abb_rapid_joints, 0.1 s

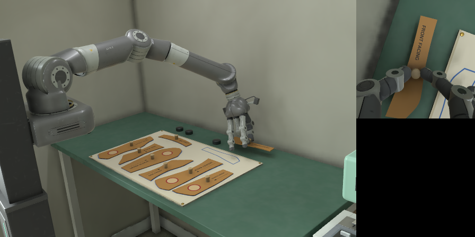R joints -19 81 -47 56 19 58 129, 800 -118 56, 10 -35 -93, -93 -37 4, 13, tips 0 -19 176, 30 106 171, 0 17 178, -30 106 171. Torso joints 865. Base. Camera -289 -1217 660, 53 79 -31, 81 -58 -8
MoveAbsJ [-19.1,81.0,-47.5,56.4,19.1,58.2,129.2], vmax, fine, tool0;
g_MoveTo 12.9;
Set_thumb [0.0,-19.3,175.7];
Set_index [30.3,105.6,171.0];
Set_middle [0.0,17.0,178.0];
Set_ring [-30.3,106.4,171.2];
Set_torso [864.6];
Set_base [0.0,0.0,0.0];

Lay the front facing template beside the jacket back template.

MoveAbsJ [-20.4,74.6,-44.7,64.9,19.6,51.6,120.2], vmax, fine, tool0;
g_MoveTo 0.0;
Set_thumb [0.0,-14.3,173.7];
Set_index [30.3,98.6,175.0];
Set_middle [0.0,9.0,175.0];
Set_ring [-30.3,105.4,172.2];
